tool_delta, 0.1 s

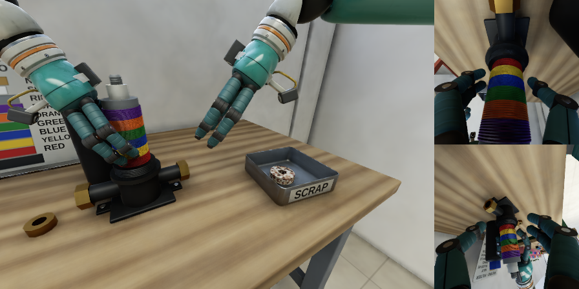R -10 92 277, -57 82 -6, -5 -10 -99, 70, tips 0 -44 146, 12 43 147, -12 43 146. L -167 124 279, 46 87 19, -38 0 92, 71, tips 0 45 145, 12 -43 147, -12 -44 146. Base. Head -12 24. Camera 252, 0 41 91, 100 0 0

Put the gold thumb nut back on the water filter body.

R500500500500500500501t500499500i500500500m500500500 L503500498500500500501t500500500i500499500m500500500 B500500500
